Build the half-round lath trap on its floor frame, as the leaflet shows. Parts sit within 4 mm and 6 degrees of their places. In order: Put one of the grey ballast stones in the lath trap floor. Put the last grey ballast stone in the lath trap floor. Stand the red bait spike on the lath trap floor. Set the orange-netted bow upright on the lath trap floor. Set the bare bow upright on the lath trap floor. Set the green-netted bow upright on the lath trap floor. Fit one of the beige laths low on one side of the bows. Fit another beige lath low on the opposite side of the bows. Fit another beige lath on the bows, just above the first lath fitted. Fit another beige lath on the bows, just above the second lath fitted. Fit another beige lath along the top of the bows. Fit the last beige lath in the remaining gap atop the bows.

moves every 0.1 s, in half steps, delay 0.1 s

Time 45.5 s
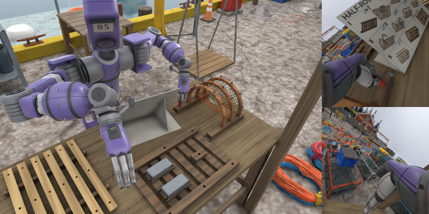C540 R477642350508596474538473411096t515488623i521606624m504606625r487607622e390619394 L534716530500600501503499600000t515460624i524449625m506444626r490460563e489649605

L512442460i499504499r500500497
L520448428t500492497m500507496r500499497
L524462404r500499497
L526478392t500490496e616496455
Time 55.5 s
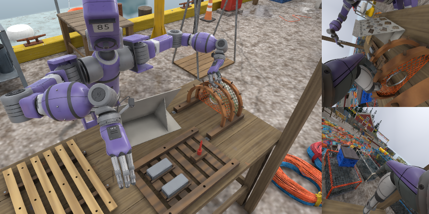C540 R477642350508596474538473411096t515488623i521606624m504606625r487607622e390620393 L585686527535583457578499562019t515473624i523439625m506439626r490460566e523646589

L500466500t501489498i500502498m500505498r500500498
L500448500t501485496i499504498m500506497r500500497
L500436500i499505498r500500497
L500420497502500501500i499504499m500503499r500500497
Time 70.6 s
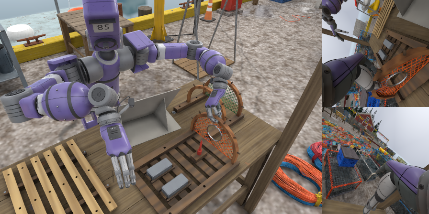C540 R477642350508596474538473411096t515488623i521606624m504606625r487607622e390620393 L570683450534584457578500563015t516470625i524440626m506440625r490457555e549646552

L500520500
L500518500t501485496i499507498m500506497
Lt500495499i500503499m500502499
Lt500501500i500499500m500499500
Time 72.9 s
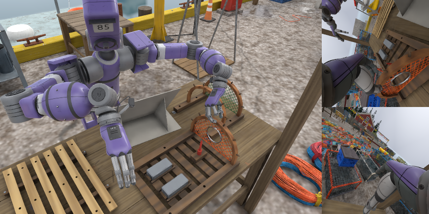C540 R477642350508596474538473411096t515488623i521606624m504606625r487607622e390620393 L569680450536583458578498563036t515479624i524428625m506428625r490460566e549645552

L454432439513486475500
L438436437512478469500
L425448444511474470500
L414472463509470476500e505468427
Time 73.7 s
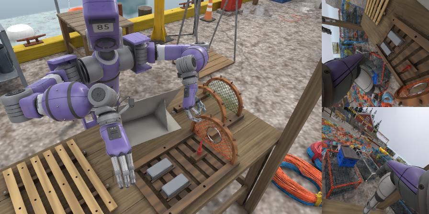C540 R477643350508596474538473411096t515488623i521606624m504606625r487607622e390620393 L545665437570570488550464579036t515479624i524428625m506428625r490460566e553636526

L536548589506504512500
L557526598499512523500
L564506601497516529500
L560492603494516529500
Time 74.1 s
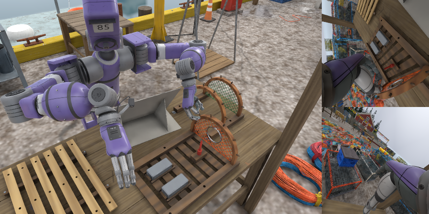C540 R477642350508596474538473411096t515488623i521606624m504606625r487607622e390620393 L548675452569572493549461578036t515479624i524428625m506428625r490460566e551640545

L556486602493514525500
L552484610491512521500
L546484612490514515500
L538484611488514511500
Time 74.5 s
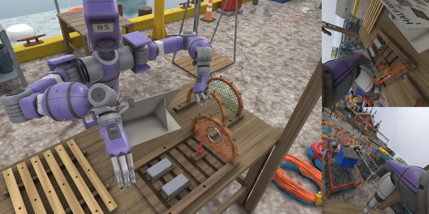C540 R477642350508596474538473411096t515488623i521606624m504606625r487607622e390620393 L561673476551584482564477573036t515479624i524428625m506428625r490460566e540639571

L534486610487512510500e435502573
L529490614485512509500e437512562
L524498613484514507500e439512553
L519518600485514509500
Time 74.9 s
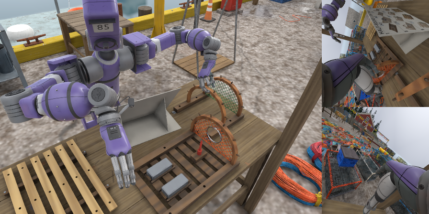C540 R477642350508596474538473411096t515488623i521606624m504606625r487607622e390620393 L568670499543585468572489568036t515479624i524428625m506428625r490460566e526639587

L512538580488514508500
L506546546493508505500
L502544517
L500526503500500500500
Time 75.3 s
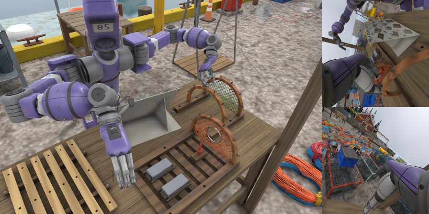C540 R477642350508596474538473411096t515488623i521606624m504606625r487607622e390620393 L570676515535583457578500562036t515479624i524428625m506428625r490460566e518641594

L500510500
hold
hold
L500512497
L500524497502502501500t500498500i500502500m500503500
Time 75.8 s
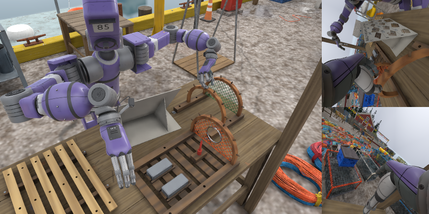C540 R477642350508596474538473411096t515488623i521606624m504606625r487607622e390620393 L570680516535583457578500562036t515479624i524428625m506428625r490460566e518641594

L500532497t500495500i500504500m500505500
L501532498m500505500
L500522500t500496500i500504500m500505500
Lt500497500i500504500m500505500
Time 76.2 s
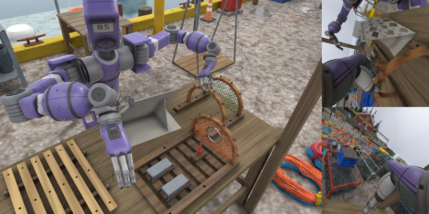C540 R477642350508596474538473411096t515488623i521606624m504606625r487607622e390620393 L570685515534584457579500562028t515475624i524431625m506432625r490460566e518641593

Lt500497500i500504500m500505500
Lt500497500i499504500m500505500
Lt500496500i500504500m500505500
Lt500499500i500504500m500501500
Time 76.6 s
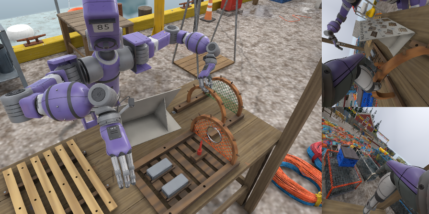C540 R477642350508596474538473411096t515488623i521606624m504606625r487607622e390620393 L570686515534584457579500562020t515471624i524436625m506438625r490460566e518641593

Lt500501500i500504500
Li500502500
Lt500493498i499501499m500504498r500500499
Lt501486497i499503499m499507498r500500497
L500496500t501482495i499505498m499508497
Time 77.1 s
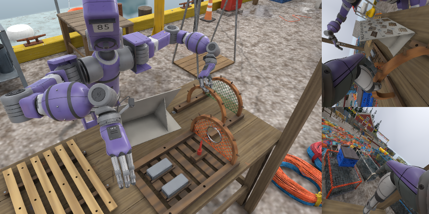C540 R477642350508596474538473411096t515488623i521606624m504606625r487607622e390620393 L570686515534584457579500562018t515472624i524439625m507439625r490460566e518641593

L500480500t501485496i499506498r500500497
L500462500i499507498m500509496r500500497
L498446499r500500497
L498432496r500500497
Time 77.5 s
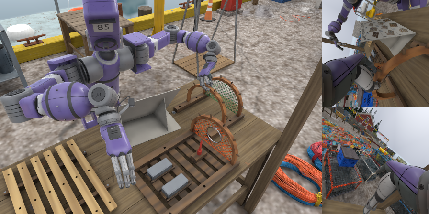C540 R477642350508596474538473411096t515488623i521606624m504606625r487607622e390620393 L570683515534584457579500562015t515470624i524439625m506439625r490460562e518641593

L497414487498500496500
L493400477496502492500t501485496r500499497
L486398460496504489500e525500482
L480404445496504486500e533504475
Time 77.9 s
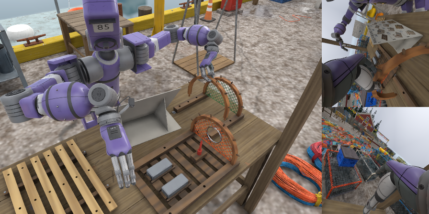C540 R477642350508596474538473411096t515488623i521606624m504606625r487607622e390620393 L570665513536582456579498562015t515470624i524439625m507440625r490460559e520639592

L474410430494504482500r500499499e537500471
L471422422492504481500
L467430411491506482500
L465440407493506484500r500499499
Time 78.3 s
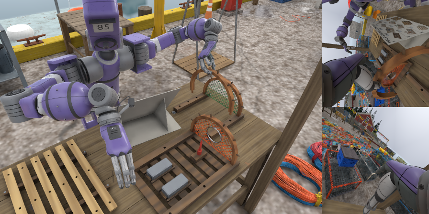C540 R477642350508596474538473411096t515488623i521606624m504606625r487607622e390620393 L566648502543577453580492560015t516470624i524439625m507440625r490458557e527639586

L463448403494504485500
L461454399494502488500
L460460398495502493500
L460468398
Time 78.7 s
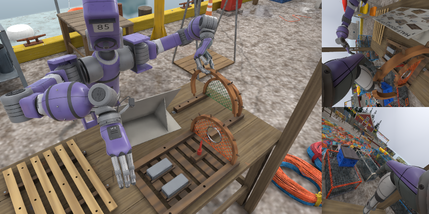C540 R477642350508596474538473411096t515488623i521606624m504606625r487607622e390620393 L557635479550569448580485558015t516470624i524439625m507440625r490457556e538636574

L458476393500500503500
L455482391502498507500e540474394
L453492390504498511500
L455504394504496514500
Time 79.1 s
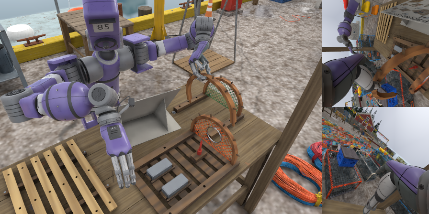C540 R477642350508596474538473411096t515488623i521606624m504606625r487607622e390620393 L549630457549570448581486558015t516470624i524439625m507440625r490457556e549632553

L455520397505496517500
L456536399503494518500
L461556409505496517500e505506427
L465574423506496515500e503514446
